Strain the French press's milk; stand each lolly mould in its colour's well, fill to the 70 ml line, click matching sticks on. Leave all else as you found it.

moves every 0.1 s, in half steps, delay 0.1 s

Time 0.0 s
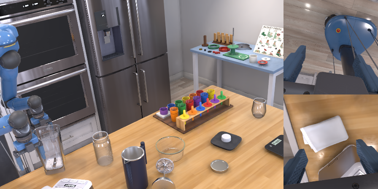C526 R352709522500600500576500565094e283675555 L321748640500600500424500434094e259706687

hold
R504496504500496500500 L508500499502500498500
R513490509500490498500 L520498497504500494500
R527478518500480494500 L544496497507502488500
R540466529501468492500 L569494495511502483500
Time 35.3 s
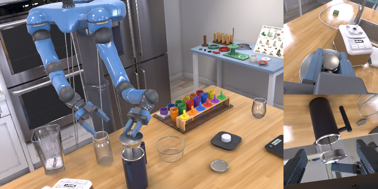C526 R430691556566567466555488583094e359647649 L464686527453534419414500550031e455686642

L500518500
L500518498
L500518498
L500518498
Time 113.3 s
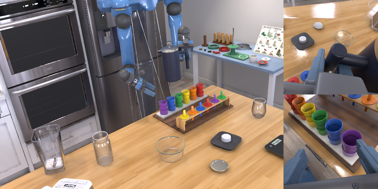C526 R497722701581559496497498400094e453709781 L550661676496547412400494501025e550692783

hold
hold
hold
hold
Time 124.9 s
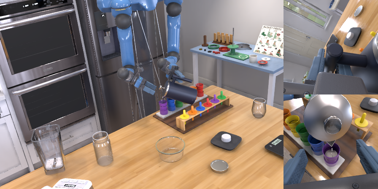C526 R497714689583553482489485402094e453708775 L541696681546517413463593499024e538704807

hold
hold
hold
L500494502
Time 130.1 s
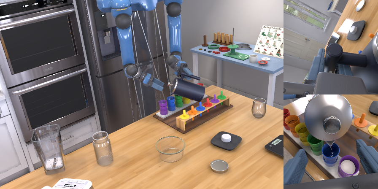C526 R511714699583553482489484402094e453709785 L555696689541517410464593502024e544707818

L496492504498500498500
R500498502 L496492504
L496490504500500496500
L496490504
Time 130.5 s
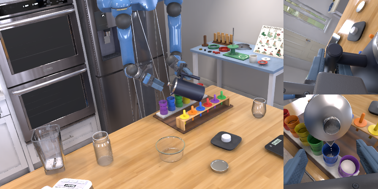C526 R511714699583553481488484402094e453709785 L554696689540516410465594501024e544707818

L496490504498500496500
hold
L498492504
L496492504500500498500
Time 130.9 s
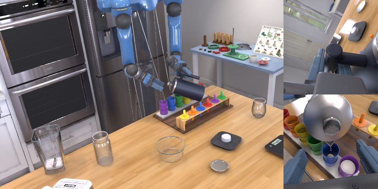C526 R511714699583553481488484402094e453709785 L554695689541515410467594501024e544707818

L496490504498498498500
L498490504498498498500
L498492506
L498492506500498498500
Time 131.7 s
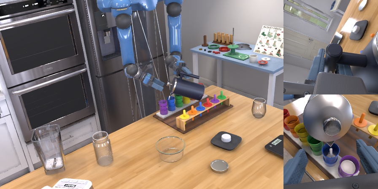C526 R511714699583553481488484402094e453709785 L553694690543515411468595500024e544707818

L498492506500498498500
L497492508500496500500
L499492508498496500500
hold
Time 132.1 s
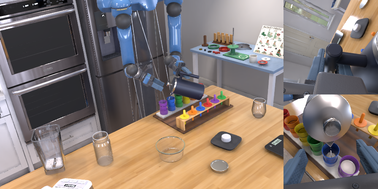C526 R511714699583553481488484402094e453709785 L553695691546515412468595500024e543707818

hold
hold
hold
hold
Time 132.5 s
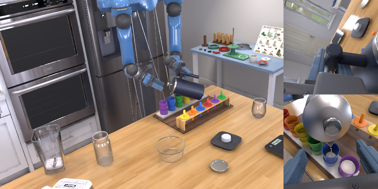C526 R511714699583553481488484402094e453709785 L553695691546515413468595499024e543707818

hold
hold
hold
hold
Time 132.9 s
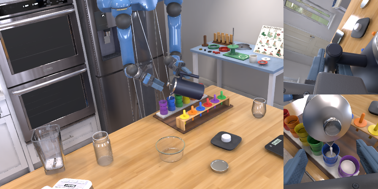C526 R511714699583553481488484402094e453709785 L553695691546515413468595499024e543707818

hold
hold
hold
hold
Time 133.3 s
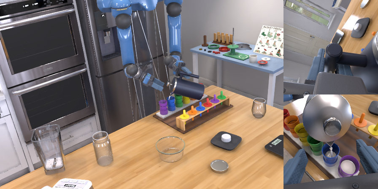C526 R511714699583553481488484402094e453709785 L553695691546515413468595499024e543707818

hold
hold
hold
hold
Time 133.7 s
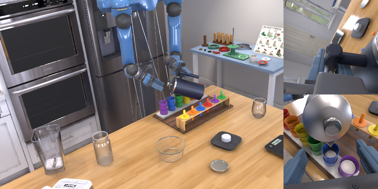C526 R511714699583553481488484402094e453709785 L553695691546515413468595499024e543707818

hold
hold
hold
hold
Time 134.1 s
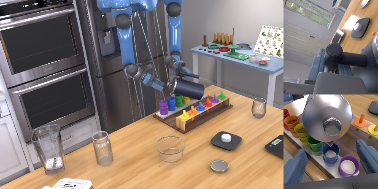C526 R511714699583553481488484402094e453709785 L553695691546515413468595499024e543707818

hold
hold
L498494504500500498500
hold
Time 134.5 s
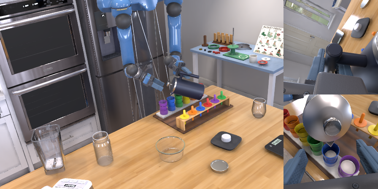C526 R511714699583553481488484402094e453709785 L553695691546515413468595499024e543707818

hold
L498492502498500498500
hold
L498492500500502498500
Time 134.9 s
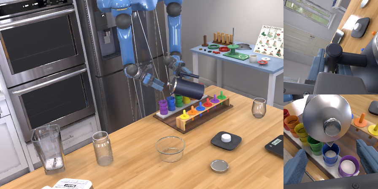C526 R511714699583553481488484402094e453709785 L553695691546514413469595499024e543707818

L498492500500504498500
L498492500498504498500
L498494500500504498500
L496492498500504498500
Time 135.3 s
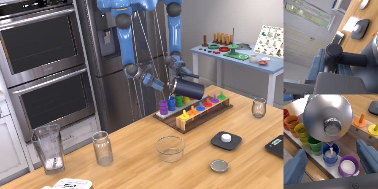C526 R511714699583553481488484402094e453709785 L553694690544514411469595500024e544707818

L496492498498504498500
L498494500500504498500
hold
hold
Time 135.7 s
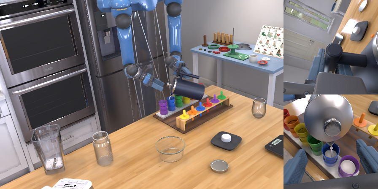C526 R511714699583553481488484402094e453709785 L553695689542514410470595501024e544707818

hold
hold
hold
hold
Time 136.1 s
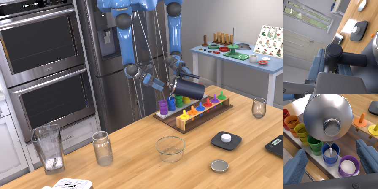C526 R511714699583553481488484402094e453709785 L553694689542514410470595502024e544707818

hold
hold
hold
hold
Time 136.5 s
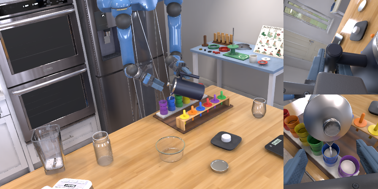C526 R511714699583553481488484402094e453709785 L553694689542514410470595502024e544707818

hold
hold
hold
hold
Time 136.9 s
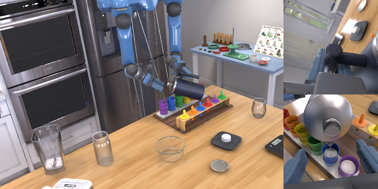C526 R511714699583553481488484402094e453709785 L553694689542514410470595501024e544707818

hold
hold
hold
hold
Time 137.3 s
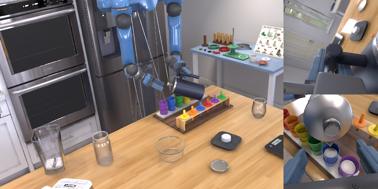C526 R511714699583553481488484402094e453709785 L553694689542514410470595501024e544707818

L500494502498500502500
L504498502
R502498506 L510500505500500504500
R507498509 L514504507501500508500
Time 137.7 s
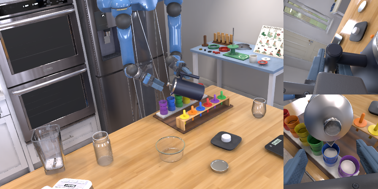C526 R511714699583553481488484402094e453709785 L553695689541514410468595501024e544707818

R517498515 L521502512499500508500
R526498524 L527502516500500506500
R532498528 L534500525500500504500
R534498529 L536496531
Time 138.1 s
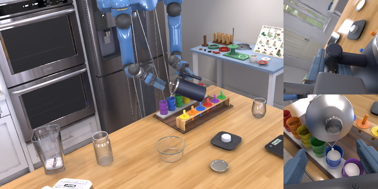C526 R515714702583553481488484402094e452709787 L558697691540518410463593502024e545707820

R534496529 L538492531
R530498528 L534490531
R522498522 L522490524498498496500
R513498515 L513488519498498494500
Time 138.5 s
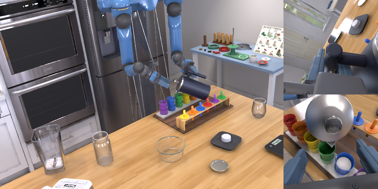C526 R523714707583553481488484402094e451708791 L566697697540518410461592502024e547708826

R505498508 L501484512499500492500
L493484508499500492500
L490486503499500492500
L490488503499500492500
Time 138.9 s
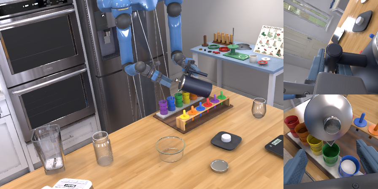C526 R525714709583553481488484402094e450708792 L568695699541516410466594501024e547708829

L492490503
L494492504500502498500
L496490502
L498490502498500496500
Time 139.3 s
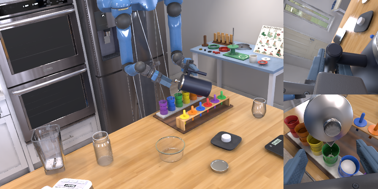C526 R525714709583553481488484402094e450708791 L566694699541514410469595501024e547708829

L496490504
L496492504500500496500
L496492504
L496490504498500496500
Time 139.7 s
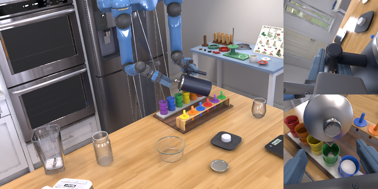C526 R525714709583553481488484402094e450708791 L566694699541514410471596501024e547708829

L496492504
L496492502
L496492504500500496500
hold
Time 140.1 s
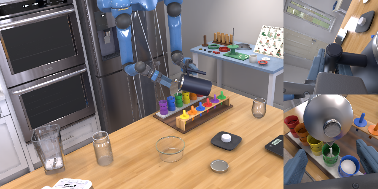C526 R525714709583553481488484402094e450708791 L565693699542513410472596501024e547708829

L498492504498498498500
L498492504498498498500
L496492506500498498500
L498494506500498498500
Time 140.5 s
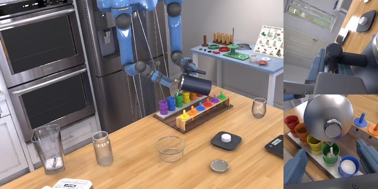C526 R525714709583553481488484402094e450708791 L565693699543512410474596501024e547708829

L498492506498498498500
L498492506498496498500
L498494506
L500494506498498498500
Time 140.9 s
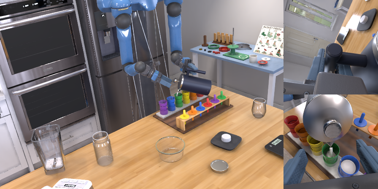C526 R525714709583553481488484402094e450708791 L565693700545512411474597500024e547708829

L500494506498496496500
L500494506500496498500
hold
hold
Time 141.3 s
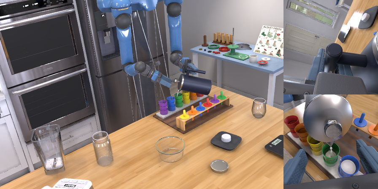C526 R525714709583553481488484402094e450708791 L565693701547512413475597499024e547708829

hold
L498494504
hold
hold
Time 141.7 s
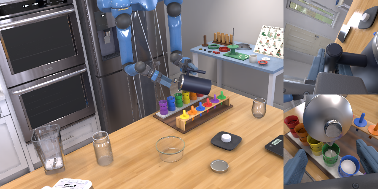C526 R525714709583553481488484402094e450708791 L565693701547512413474597499024e547708829

hold
hold
hold
L498494502
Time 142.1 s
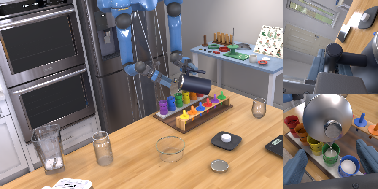C526 R525714709583553481488484402094e450708791 L565693701547512413474597499024e547708829

hold
hold
hold
hold
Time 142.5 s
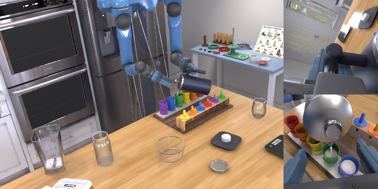C526 R525714709583553481488484402094e450708791 L565693701547512413474597499024e547708829

hold
hold
hold
hold
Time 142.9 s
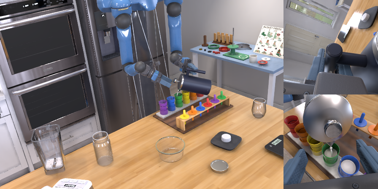C526 R525714709583553481488484402094e450708791 L565693701547512413474597499024e547708829

hold
hold
hold
hold
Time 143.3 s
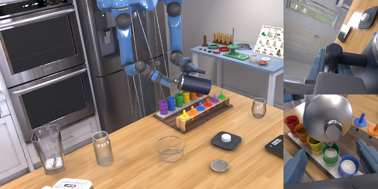C526 R525714709583553481488484402094e450708791 L565693701547512413474597499024e547708829

hold
hold
L498494502
hold
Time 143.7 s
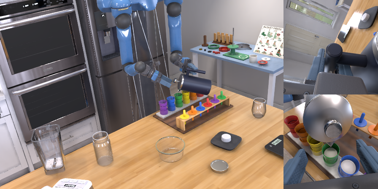C526 R525714709583553481488484402094e450708791 L565693701547512413474597499024e547708829

L498494500500502498500
L496494498500504498500
L496492498498504498500
L498492498500504498500
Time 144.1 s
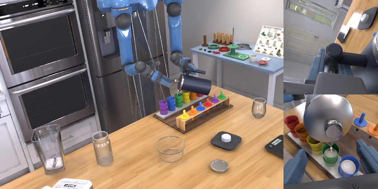C526 R525714709583553481488484402094e450708791 L565693700546512412475597500024e547708828

L498494500500504498500
L498492500498504498500
hold
L498494502500502498500
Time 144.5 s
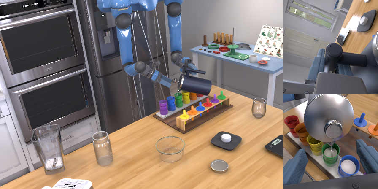C526 R525714709583553481488484402094e450708791 L565693699543511410475597500024e547708829

hold
hold
hold
hold
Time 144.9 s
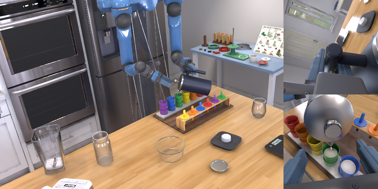C526 R525714709583553481488484402094e450708791 L565693699542512410475597501024e547708829

hold
hold
hold
hold
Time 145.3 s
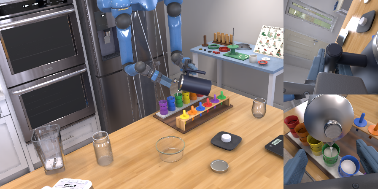C526 R525714709583553481488484402094e450708791 L565693699542512410475597501024e547708829

hold
hold
hold
hold
